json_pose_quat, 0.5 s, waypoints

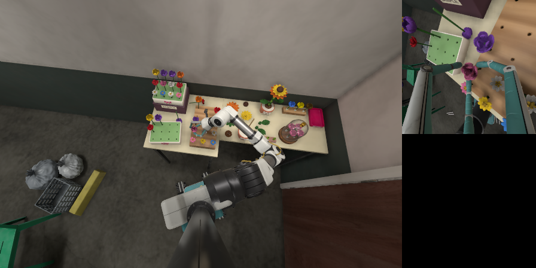R 463 -129 129, 32 48 -82, -47 -67 -58, 42, tips 0 -27 200, 24 14 199, -24 13 199. Base. Camera 28 -28 1176, 34 -12 -93, -34 -94 0
{"arm": {"position": [0.463, -0.129, 0.129], "rotation": [0.291, -0.910, 0.283, -0.084], "gripper": 0.042, "thumb": [0.000, -0.027, 0.200], "index": [0.024, 0.014, 0.199], "middle": [-0.024, 0.013, 0.199]}, "base": [0.000, 0.000, 0.000]}

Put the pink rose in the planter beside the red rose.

{"arm": {"gripper": 0.018, "thumb": [0.000, -0.014, 0.197], "index": [0.010, 0.006, 0.196], "middle": [-0.009, 0.005, 0.196]}}
